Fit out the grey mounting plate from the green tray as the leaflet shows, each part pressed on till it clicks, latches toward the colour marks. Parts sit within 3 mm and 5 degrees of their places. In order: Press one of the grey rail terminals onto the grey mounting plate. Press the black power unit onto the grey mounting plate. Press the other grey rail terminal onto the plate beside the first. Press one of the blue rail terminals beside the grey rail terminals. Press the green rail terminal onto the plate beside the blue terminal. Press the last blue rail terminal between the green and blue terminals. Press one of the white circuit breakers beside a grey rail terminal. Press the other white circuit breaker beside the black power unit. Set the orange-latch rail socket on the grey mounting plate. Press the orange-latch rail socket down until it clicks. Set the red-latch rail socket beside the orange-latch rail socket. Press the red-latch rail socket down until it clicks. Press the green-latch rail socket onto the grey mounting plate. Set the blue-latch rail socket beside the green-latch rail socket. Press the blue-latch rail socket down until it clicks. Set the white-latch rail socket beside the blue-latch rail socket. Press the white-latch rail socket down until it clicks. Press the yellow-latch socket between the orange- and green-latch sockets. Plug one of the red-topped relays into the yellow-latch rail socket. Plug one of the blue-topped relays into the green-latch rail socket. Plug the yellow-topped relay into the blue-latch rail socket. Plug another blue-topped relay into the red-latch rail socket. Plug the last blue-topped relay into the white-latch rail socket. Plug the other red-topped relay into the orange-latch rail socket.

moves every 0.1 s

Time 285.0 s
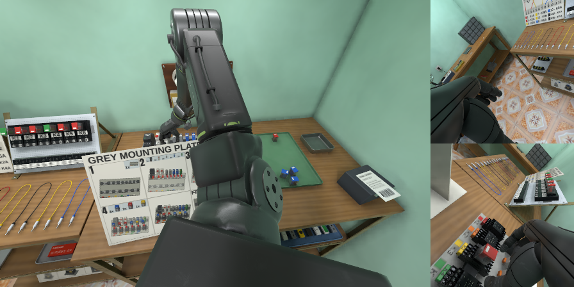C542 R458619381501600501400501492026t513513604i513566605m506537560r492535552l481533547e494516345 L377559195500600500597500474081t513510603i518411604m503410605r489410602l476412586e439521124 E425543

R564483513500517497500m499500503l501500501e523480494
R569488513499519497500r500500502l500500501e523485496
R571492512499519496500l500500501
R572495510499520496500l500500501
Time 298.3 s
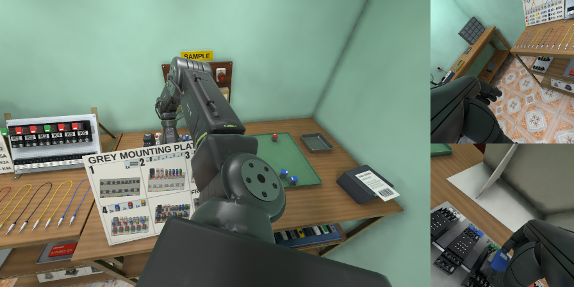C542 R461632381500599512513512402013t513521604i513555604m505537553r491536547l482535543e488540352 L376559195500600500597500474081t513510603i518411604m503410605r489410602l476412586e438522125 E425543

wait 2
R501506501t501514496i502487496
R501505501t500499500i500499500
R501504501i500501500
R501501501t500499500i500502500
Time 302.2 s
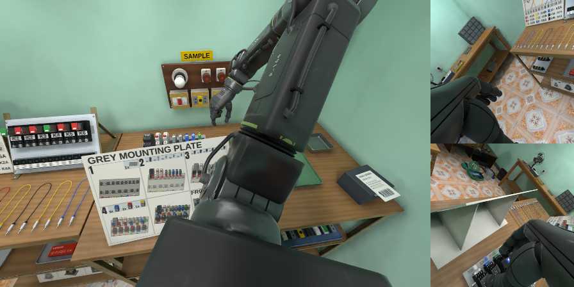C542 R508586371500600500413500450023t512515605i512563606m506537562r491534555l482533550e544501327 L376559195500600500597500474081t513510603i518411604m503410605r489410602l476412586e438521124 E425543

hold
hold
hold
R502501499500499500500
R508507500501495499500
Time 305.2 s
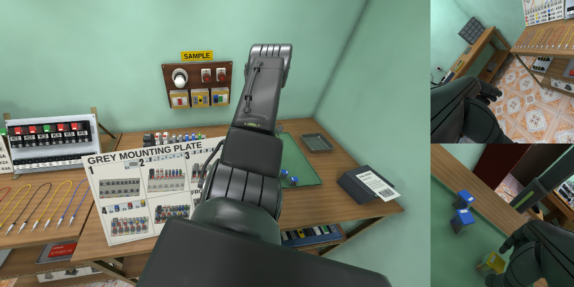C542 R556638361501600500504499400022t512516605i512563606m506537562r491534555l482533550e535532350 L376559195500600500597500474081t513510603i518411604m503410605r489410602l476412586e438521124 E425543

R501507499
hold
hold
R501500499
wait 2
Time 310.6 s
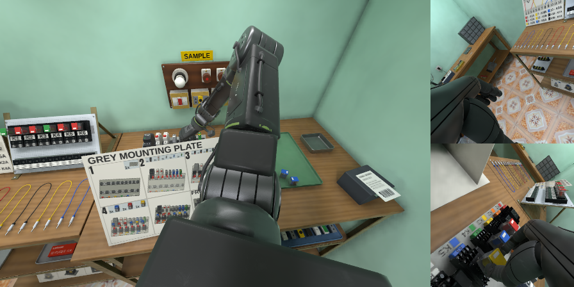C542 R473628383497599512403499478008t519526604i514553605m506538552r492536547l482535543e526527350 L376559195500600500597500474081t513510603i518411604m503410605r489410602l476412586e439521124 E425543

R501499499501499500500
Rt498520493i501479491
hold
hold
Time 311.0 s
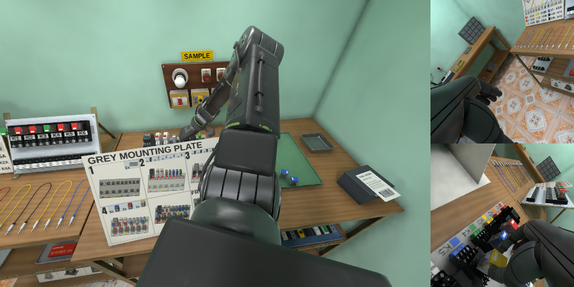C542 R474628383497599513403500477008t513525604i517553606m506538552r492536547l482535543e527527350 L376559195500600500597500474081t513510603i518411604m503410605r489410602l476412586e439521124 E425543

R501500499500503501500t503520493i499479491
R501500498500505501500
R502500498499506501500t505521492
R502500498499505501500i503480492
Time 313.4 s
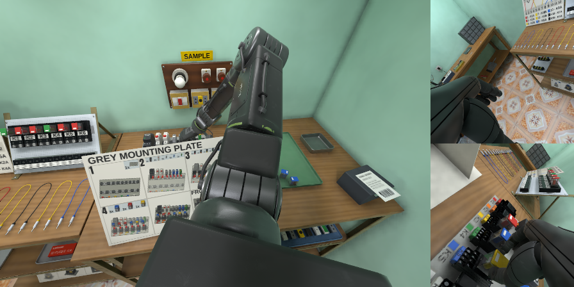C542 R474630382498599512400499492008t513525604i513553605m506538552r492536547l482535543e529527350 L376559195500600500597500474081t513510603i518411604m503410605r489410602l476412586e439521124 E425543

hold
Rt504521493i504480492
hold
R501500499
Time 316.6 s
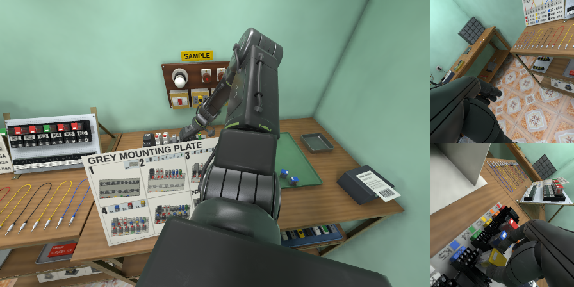C542 R474629382496600508402497480008t516525605i518553606m506538552r492536547l482535543e526527350 L376559195500600500597500474081t513510603i518411604m503410605r489410602l476412586e439521124 E425543

Rt504521492
hold
hold
R501499499500503500500
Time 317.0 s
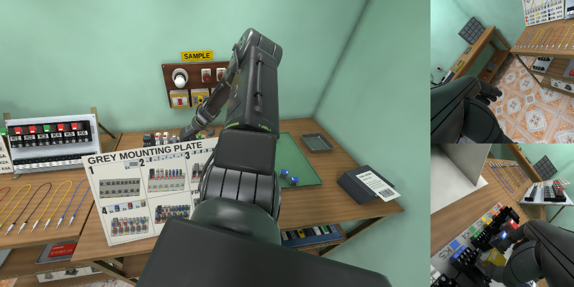C542 R474629383496600508402498479008t518525605i518553606m506538552r492536547l482535543e526528351 L376559195500600500597500474081t513510603i518411604m503410605r489410602l476412586e439521124 E425543

R501499499501505500500
R501499499501506500500
R501499499502506500500
hold
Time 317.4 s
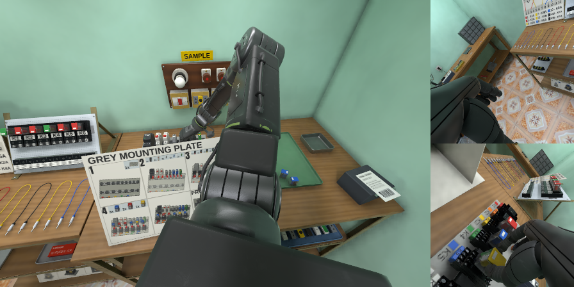C542 R474629383496600509401498486008t519525605i518553606m506538552r492536547l482535543e527527350 L376559195500600500597500474081t513510603i518411604m503410605r489410602l476412586e439521124 E425543

R501499499501503500500
R501499499
hold
R501499499500501500500
hold
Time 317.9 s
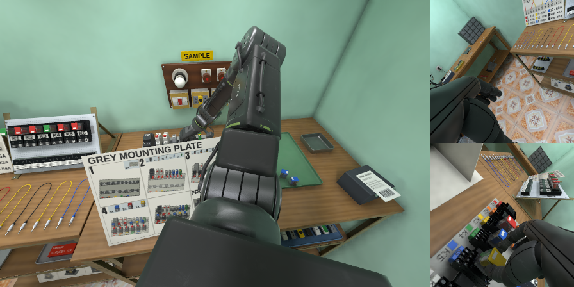C542 R474629383497599510401498488008t519525605i518553606m506538552r492536547l482535543e528527350 L376559195500600500597500474081t513510603i518411604m503410605r489410602l476412586e439521124 E425543

hold
hold
R501499499501497500500
R501500499502495500500
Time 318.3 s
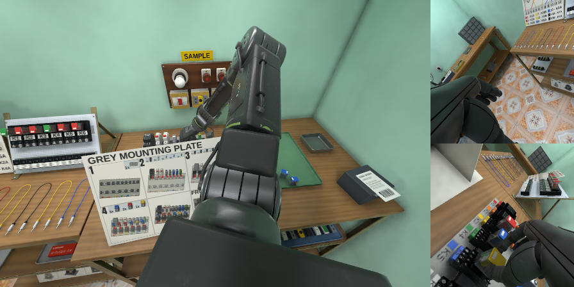C542 R474629383497599510401498487008t519525605i518553606m506538552r492536547l482535543e528527350 L376559195500600500597500474081t513510603i518411604m503410605r489410602l476412586e439521124 E425543

R500501499
R500502499
R500502499
R501503499
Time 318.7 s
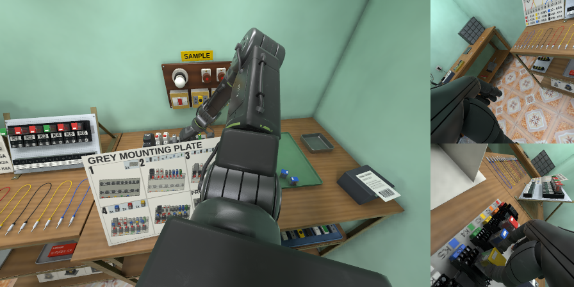C542 R474630383496599511401498484008t519525605i518553606m506538552r492536547l482535543e527528350 L376559195500600500597500474081t513510603i518411604m503410605r489410602l476412586e439521124 E425543

hold
hold
hold
Rt501524490i499475488
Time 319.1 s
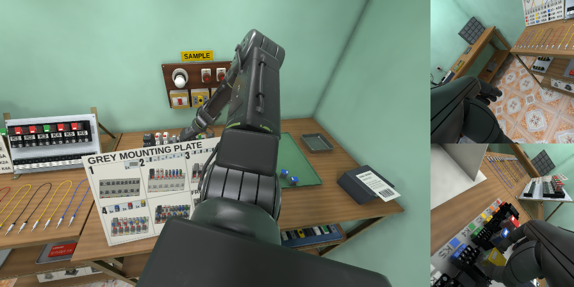C542 R474630383496599511401498484008t519525605i518553606m506538552r492536547l482535543e528528351 L376559195500600500597500474081t513510603i518411604m503410605r489410602l476412586e439521124 E425543

R501501499t501527489i500473487
R501504499i501473486
R500506500t503527488i503474487
R500508501i505475488
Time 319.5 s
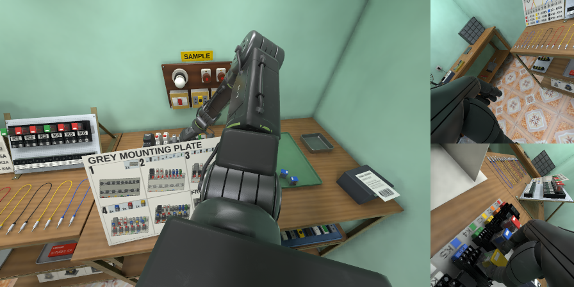C542 R473631383496599511401498484008t516525605i513552605m506538552r492536547l482535543e527529351 L376559195500600500597500474081t513510603i518411604m503410605r489410602l476412586e438522124 E425543

R500510501
R501512501
R501514501
R501515501t500528488i505475488
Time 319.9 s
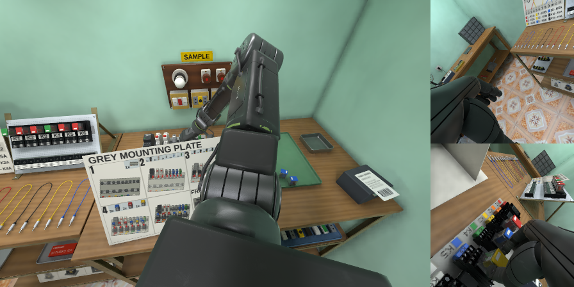C542 R473632383496599512401498484008t516525604i513552605m506538552r492536547l482535543e527530352 L376560195500600500597500474081t513510603i518411604m503410605r489410602l476412586e438522125 E425543

R500501502
R500500502
hold
hold
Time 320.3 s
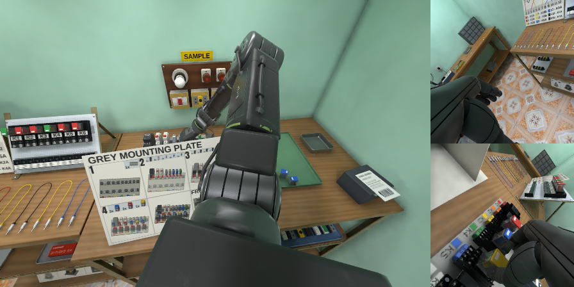C542 R473631383497599511401498484008t516525604i513552605m506538552r492536547l482535543e527529351 L376559195500600500597500474081t513510603i518411604m503410605r489410602l476412586e438522124 E425543

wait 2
R501501502t500516495i503485495
Rt500502500i500499500
R501500502t500499500i500501500
R501498501t500499500i499501500
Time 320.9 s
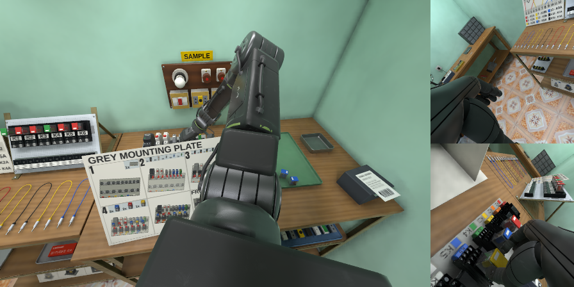C542 R474631383497599511401498484010t516523605i514554605m506538552r492536547l482535543e527529351 L376559195500600500597500474081t513510603i518411604m503410605r489410602l476412586e438521124 E425543

R501492500t499498500i499501500
R502485499t499498500i500502500
R507478498500498500500t498493500i500508500m500499503r500499501l500499502
R515474495500496500500t498494500m500499505r500498505l500499503
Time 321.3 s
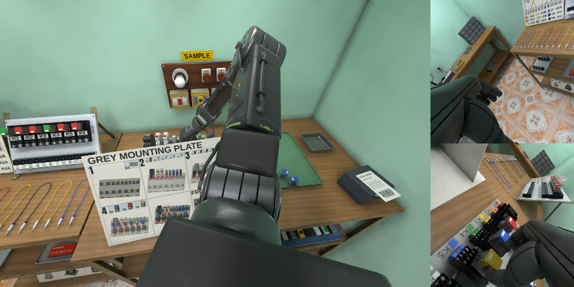C542 R474628383496599511401498484015t515520604i513557605m506538553r492536547l482535543e528526349 L376559195500600500597500474081t513510603i518411604m503410605r489410602l476412586e439521124 E425543

R531478491499491499500t498496500i500505500r500499504
R546484487499487499500m500500505r500499503l501499504
R560491484498483499500t499500500m500500505r500500502
R568495482498481499500l500499503
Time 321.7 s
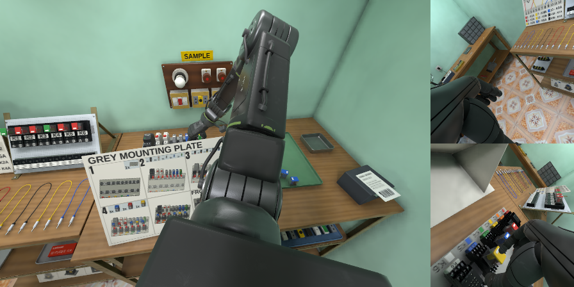C542 R486622379496599510404499472021t514516604i513562605m506537560r492534552l482533548e531519346 L376559195500600500597500474081t513510603i518411604m503410605r489410602l476412586e439521124 E425543

R572497481497480499500t499500500m500500503r500500502
R574499480497479498500
R574499480497479498500r500500502
R574500480498479498500l501500501
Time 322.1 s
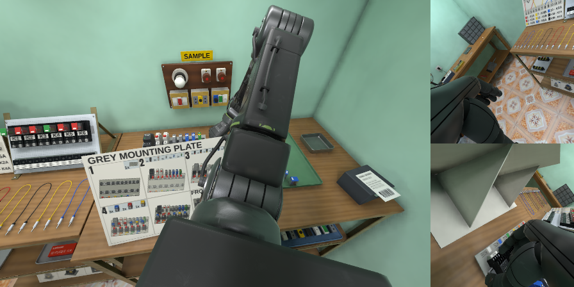C542 R509621373495600507413499451021t513516604i513562605m506537562r492534554l482532549e536517343 L376559195500600500597500474081t513510603i518411604m503410605r489410602l476412586e438521124 E425543

R574500480498479498500r500500502
R574500480498479497500
R574500480498479497500
R573500480498479497500
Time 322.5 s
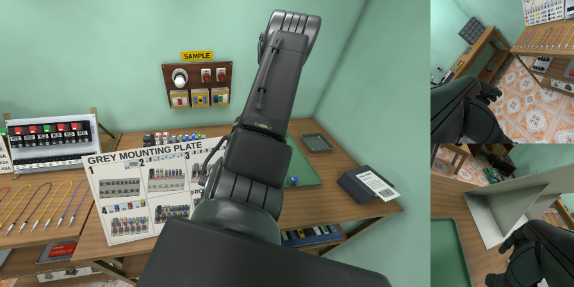C542 R532621367495600504426499433021t513516604i513562605m506537563r492534555l482532550e539518342 L376559195500600500597500474081t513510603i518411604m503410605r489410602l476412586e438522124 E425543

R573501479498479497500
R573503480498479497500
R573506480498479496500
R572509480499480496500
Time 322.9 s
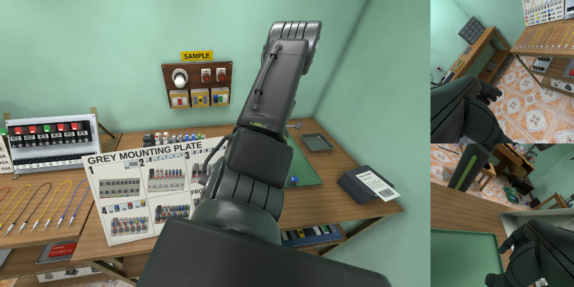C542 R555622361497600502443499418021t513516604i513562605m506537563r492534555l482532550e542521343 L376559195500600500597500474081t513510603i518411604m503410605r489410602l476412586e438522124 E425543

R566514482499481497500
R557519484499484497500
R539523489500488498500
R523524493500493498500
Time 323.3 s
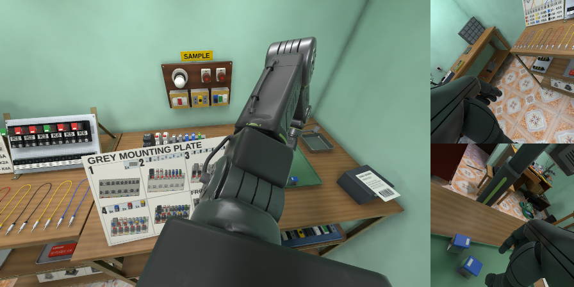C542 R574627356499600500459500409021t513516604i513562605m506537563r492534555l482532550e545530345 L376559195500600500597500474081t513510603i518411604m503410605r489410602l476412586e438522124 E425543

R511518497
hold
R502504499500499499500
hold
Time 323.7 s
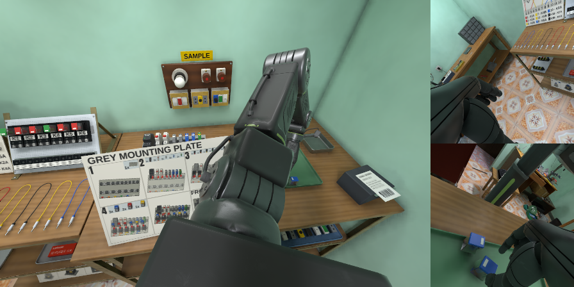C542 R576632355500600500461500408021t513516604i513562605m506537563r492534555l482532550e545534346 L376559195500600500597500474081t513510603i518411604m503410605r489410602l476412586e438521124 E425543

hold
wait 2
R500505499
R499510499
R499515500
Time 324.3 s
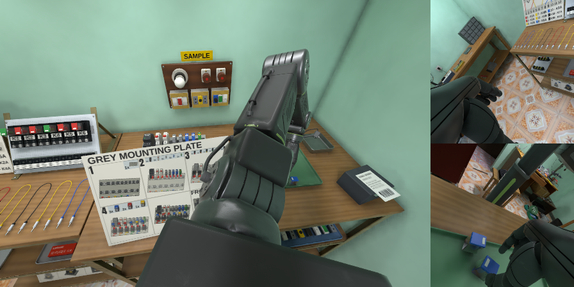C542 R576633355500600500462500408021t513516604i513562605m506537563r492534555l482532550e545535347 L376559195500600500597500474081t513510603i518411604m503410605r489410602l476412586e438521124 E425543

R499516500
R500515500
R501512499
R501508499
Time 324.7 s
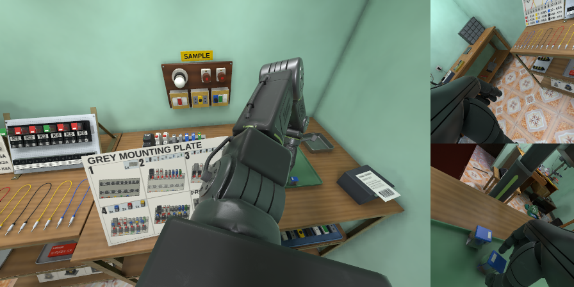C542 R576638355500600500461500408021t513516604i513562605m506537563r492534555l482532550e544540348 L376559195500600500597500474081t513510603i518411604m503410605r489410602l476412586e438521124 E425543

hold
hold
hold
hold
Rt500505500i500495500
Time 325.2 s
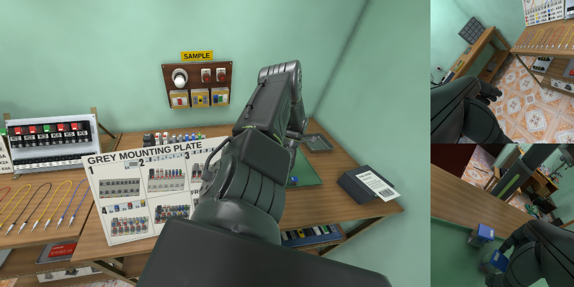C542 R576639355500600500462500408021t513516604i513562605m506537563r492534555l482532550e544541348 L376559195500600500597500474081t513510603i518411604m503410605r489410602l476412586e438521124 E425543

hold
Rt500505500
Rt500504500i500495500
Rt500504500
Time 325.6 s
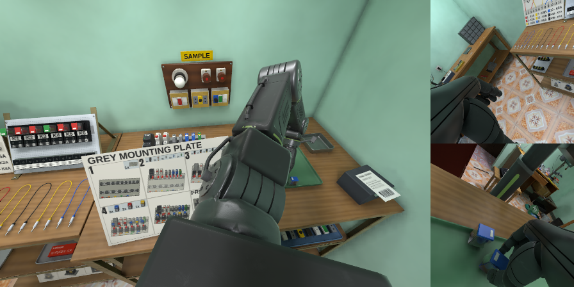C542 R576639355500600500462500408012t513522605i513556605m506537563r492534555l482532550e544541348 L376559195500600500597500474081t513510603i518411604m503410605r489410602l476412586e438521124 E425543

Rt500504500i500495500
Rt500504500i499500500
Rt500506498i500493498m500500499r500500499l500500499
Rt501513496i502485495m500500497r500500497l500500498
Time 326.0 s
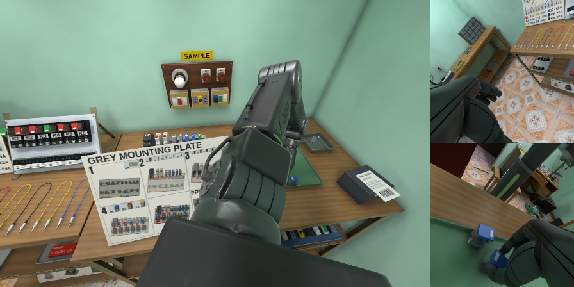C542 R576639355500600500462500408009t513525604i512555605m506537562r492534555l482532550e544541348 L376559195500600500597500474081t513510603i518411604m503410605r489410602l476412586e438521124 E425543

Rt502519493i504478492
R500496499i504480492m500500497l501500498
R501490499t502520493i504480492m500500497r500500498l501500498
R500481499i502480492r500500498
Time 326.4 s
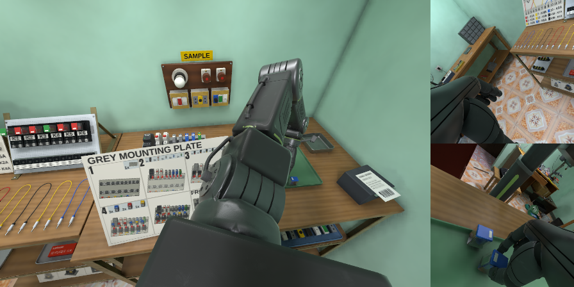C542 R576638355500600500462500408007t512525604i518553605m506537558r492534552l483533547e544540348 L376559195500600500597500474081t513510603i518411604m503410605r489410602l476412586e438521124 E425543

R499472499m500500497r500500498l500500498
R493463502500502500500
R484457506500503500500t504520493m500500498r499500498l500500498
R472456512500505500500m500500498r499500498
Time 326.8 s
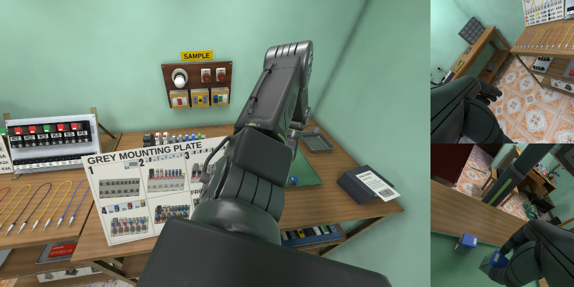C542 R573627357501600500460501408008t512525604i513553605m506537555r492534550l483533545e544530345 L376559195500600500597500474081t513510603i518411604m503410605r489410602l476412586e438521124 E425543

R458459518500508501500
R448467523500510501500m500500498r500501498l500501499
R441474525500511501500
R437482526499512501500
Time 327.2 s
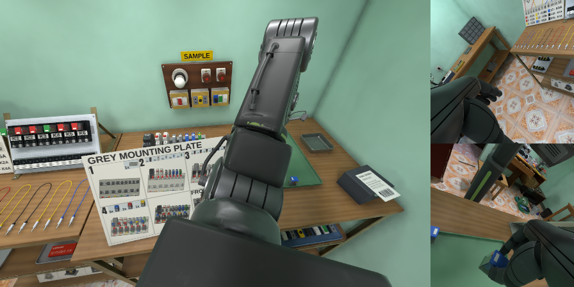C542 R557616364501600501451501413008t513525604i513553605m506537553r492535548l482533544e541520343 L376559195500600500597500474081t513510603i518411604m503410605r489410602l476412586e438521124 E425543

R435487526499512501500
R434492526500513501500
R433495525500513501500m500501499r500501499l500501499
R433497523500513501500
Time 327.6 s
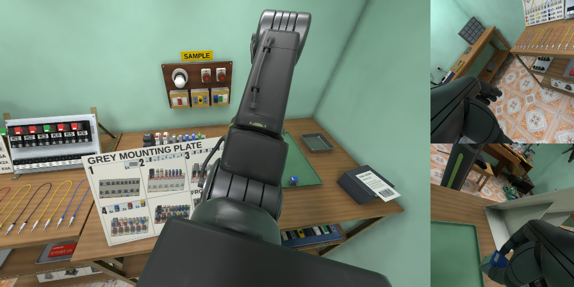C542 R536614373501600500439501421008t513525604i513553605m506538553r492535547l482534543e536517343 L376559195500600500597500474081t513510603i518411604m503410605r489410602l476412586e438521124 E425543

R432498522500513501500
R432499520500514502500
R431499518501514501500
R431499515501514502500
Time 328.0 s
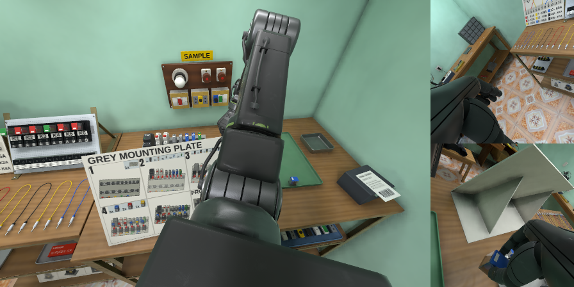C542 R514613379501600500428501430008t513525604i513553605m506538552r492536547l482535543e531518345 L376559195500600500597500474081t513510603i518411604m503410605r489410602l476412586e438521124 E425543

R430499513501514501500
R430499511500514501500
R429499509500515501500
R429499506500515502500
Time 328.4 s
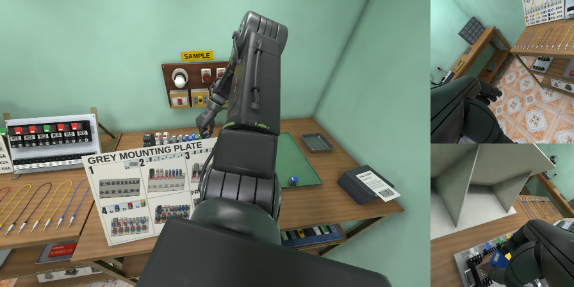C542 R492613383502600500419501442008t513525604i513553605m506538552r492536547l482535543e526520347 L376559195500600500597500474081t513510603i518411604m503410605r489410602l476412586e439521124 E425543

R428499503501515502500
R429499500501515502500
R429499497501515501500
R429500494500515501500
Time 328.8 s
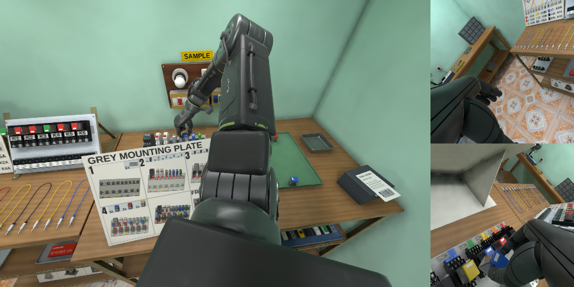C542 R469613384501600500411501455008t513525604i513553605m506538552r492536547l482535543e519521349 L376559195500600500597500474081t513510603i518411604m503410605r489410602l476412586e439521124 E425543

R429500492500515501500
R429501490500515502500
R429503488500515502500
R430507486501515502500
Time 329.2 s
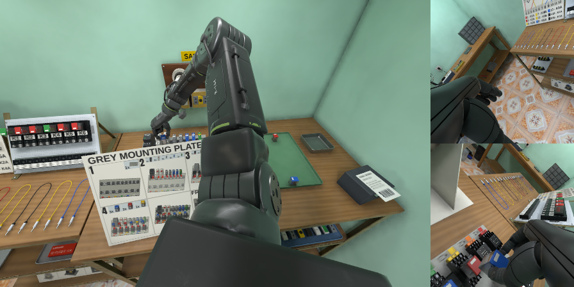C542 R446614381501600500405501470008t513525604i513553605m506538552r492536547l482535543e509523350 L376559195500600500597500474081t513510603i518411604m503410605r489410602l476412586e439521124 E425543

R432511485501515502500
R439518486501514502500
R448524487500512501500
R463529490500509501500
